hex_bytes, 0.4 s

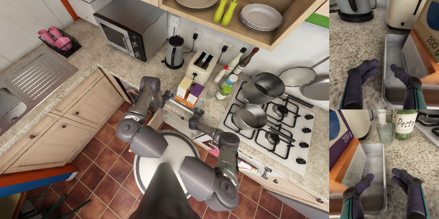R 263 768 295, 46 50 73, 84 1 -54, 30, tips 0 -23 97, 8 18 97, -8 18 97. L 47 768 437, 47 50 73, 84 0 -55, 20, tips 0 16 96, 8 -15 97, -8 -15 97. Camera 1720, 0 93 36, 100 0 0

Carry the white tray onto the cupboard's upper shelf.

7AD8078CA800800800D0580083B7F38007E27FA8007E47F37B38068CC800800800C2D800800800800800800800800800
